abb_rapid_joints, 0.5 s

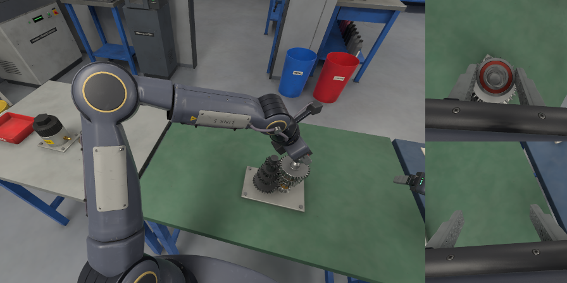R joints -62 12 -99 115 28 22 134, 441 -434 218, 60 -16 -79, -25 -97 0, 90. L joints -8 41 42 96 133 -36 8, 473 -133 228, 30 -53 -79, -87 -50 0, 51. Torso joints 540. Base. Camera 48 19 701, 64 17 -75, 26 -97 0
T_ROB_R: MoveAbsJ [-62.1,12.2,-99.2,114.9,27.7,21.6,133.9], vmax, fine, tool0;
T_ROB_R: g_MoveTo 90.5;
T_ROB_L: MoveAbsJ [-8.1,40.8,41.7,95.6,133.2,-36.3,8.4], vmax, fine, tool0;
T_ROB_L: g_MoveTo 51.4;
Set_torso [539.5];
Set_base [0.0,0.0,0.0];

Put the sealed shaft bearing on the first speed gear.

T_ROB_L: MoveAbsJ [-8.7,42.7,38.9,97.7,130.1,-32.0,10.7], vmax, fine, tool0;
T_ROB_L: g_MoveTo 41.7;
Set_base [0.0,0.1,0.0];
